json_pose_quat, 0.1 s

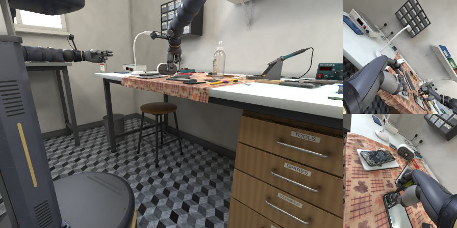R 557 -162 817, 12 9 -99, 83 54 15, 23, tips 15 28 124, 24 66 125, 6 66 125, -10 40 65, -22 39 59. L 471 230 904, 29 -96 0, -96 -29 0, 35, tips 15 -22 124, 24 -72 125, 6 -72 125, -10 -40 66, -22 -39 59. Base. Camera -283 -670 856, 82 49 -29, 52 -86 0
{"right": {"position": [0.557, -0.162, 0.817], "rotation": [0.032, 0.473, 0.878, 0.068], "gripper": 0.023, "thumb": [0.015, 0.028, 0.124], "index": [0.024, 0.066, 0.125], "middle": [0.006, 0.066, 0.125], "ring": [-0.010, 0.040, 0.065], "little": [-0.022, 0.039, 0.059]}, "left": {"position": [0.471, 0.230, 0.904], "rotation": [0.420, 0.568, -0.421, 0.569], "gripper": 0.035, "thumb": [0.015, -0.022, 0.124], "index": [0.024, -0.072, 0.125], "middle": [0.006, -0.072, 0.125], "ring": [-0.010, -0.040, 0.066], "little": [-0.022, -0.039, 0.059]}, "base": [0.000, 0.000, 0.000]}

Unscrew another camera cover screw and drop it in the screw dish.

{"right": {"position": [0.555, -0.162, 0.812], "rotation": [0.036, 0.549, 0.833, 0.061], "index": [0.024, 0.066, 0.126], "middle": [0.006, 0.066, 0.126], "ring": [-0.010, 0.040, 0.066], "little": [-0.021, 0.039, 0.060]}, "left": {"position": [0.471, 0.229, 0.904], "thumb": [0.016, -0.022, 0.124], "index": [0.024, -0.071, 0.125], "little": [-0.021, -0.039, 0.059]}}
